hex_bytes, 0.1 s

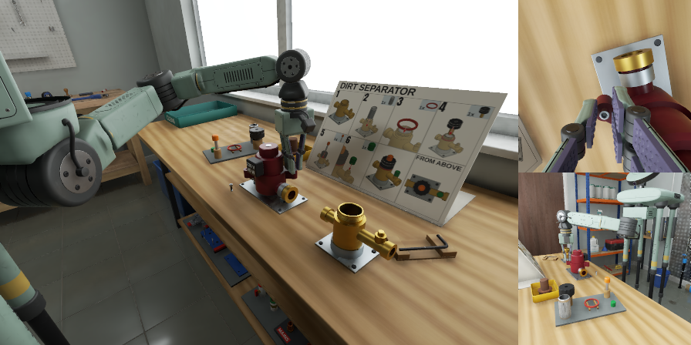R 74 295 622, 0 100 0, -95 0 -32, 14. Base. Camera 390, -3 45 89, 100 7 0

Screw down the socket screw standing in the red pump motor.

8007EC8007FF80256AE18800800800
